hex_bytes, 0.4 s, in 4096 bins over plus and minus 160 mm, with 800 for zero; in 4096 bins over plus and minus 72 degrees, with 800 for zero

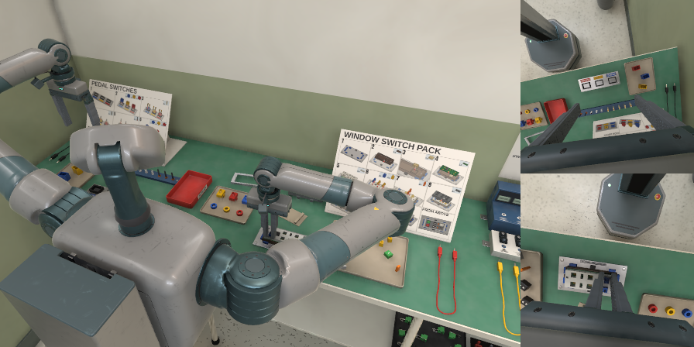R 6 940 818, 0 100 0, -93 0 36, 16. L -625 692 1097, 0 100 0, -91 0 42, 128. Base. Camera 992, -2 64 77, 100 3 0

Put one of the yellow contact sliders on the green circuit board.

7CE6F974E8007FF7F8E05800800800800800800000800800800
